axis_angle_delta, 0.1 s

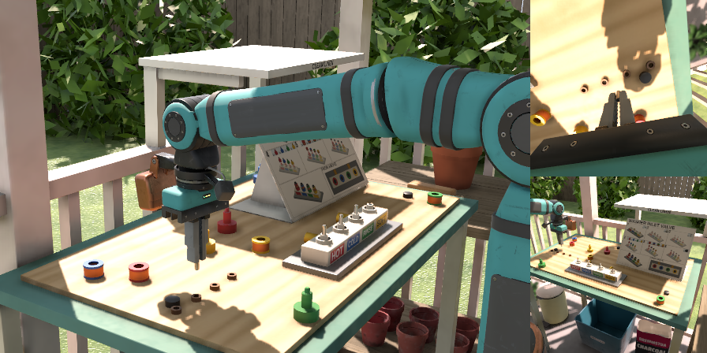R 570 169 82, 0 0 -100, -34 94 0, 6. Base. Camera -385 609 517, 83 -49 -27, -51 -86 2

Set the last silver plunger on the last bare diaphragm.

position: 1.1 -5.0 3.0; rotation: -0.96 0.27 -0.11 0.1; gripper: 0.4
base: 0.0 0.0 0.0
